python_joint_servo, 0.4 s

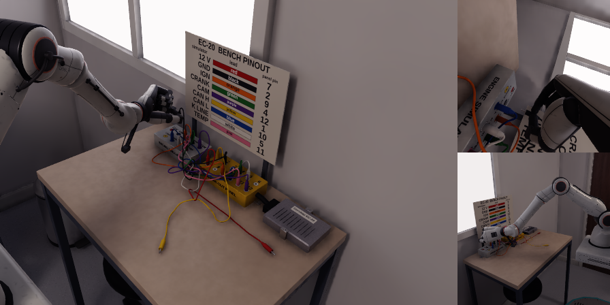R joints -26 49 91 29 -41 -79, 858 287 124, 86 -38 -34, 40 92 0, 0, tips 24 53 155, 26 78 157, 9 64 88, -15 62 78, -32 60 71. Torso joints 582. Base. Camera 57 -570 778, 65 51 -57, 65 -76 6
arm.servo_j([-0.453, 0.857, 1.584, 0.507, -0.721, -1.380])
arm.gripper.move(0.000)
arm.move_thumb(0.024, 0.053, 0.155)
arm.move_index(0.026, 0.078, 0.157)
arm.move_middle(0.009, 0.064, 0.088)
arm.move_ring(-0.015, 0.062, 0.078)
arm.move_little(-0.032, 0.060, 0.071)
torso.move(0.582)
base.move(0.000, 0.000, 0.000)

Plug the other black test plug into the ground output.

arm.servo_j([-0.451, 0.863, 1.586, 0.498, -0.739, -1.370])
arm.move_thumb(0.026, 0.066, 0.149)
arm.move_index(0.028, 0.066, 0.150)
arm.move_little(-0.031, 0.060, 0.072)
